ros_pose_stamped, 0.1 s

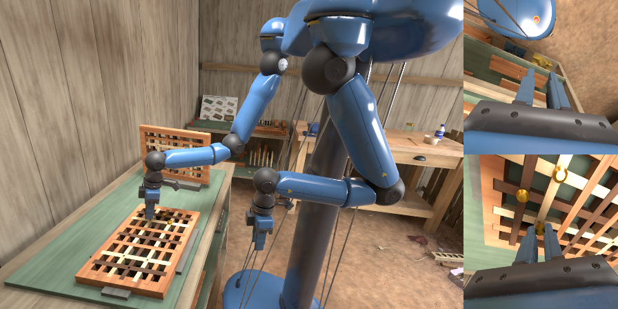R 564 -15 901, 17 4 -98, -25 97 0, 16. L 183 198 942, 0 0 -100, 0 100 0, 24. Base. Camera 361 742 1472, -13 -91 -38, -99 11 6
right_pose: {position: {x: 0.5636, y: -0.0151, z: 0.9011}, orientation: {x: -0.126, y: 0.988, z: 0.011, w: 0.088}}
right_gripper: {position: 0.0163}
left_pose: {position: {x: 0.1829, y: 0.1980, z: 0.9418}, orientation: {x: 0.000, y: 1.000, z: -0.001, w: 0.001}}
left_gripper: {position: 0.0239}
base: {forward: 0.0000, left: 0.0000, turn_left: 0.000}

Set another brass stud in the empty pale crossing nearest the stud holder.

right_pose: {position: {x: 0.5629, y: -0.0157, z: 0.8888}, orientation: {x: -0.126, y: 0.988, z: 0.012, w: 0.089}}
right_gripper: {position: 0.0000}
left_pose: {position: {x: 0.1829, y: 0.1980, z: 0.9421}, orientation: {x: 0.000, y: 1.000, z: -0.001, w: 0.001}}
base: {forward: 0.0001, left: 0.0000, turn_left: 0.000}
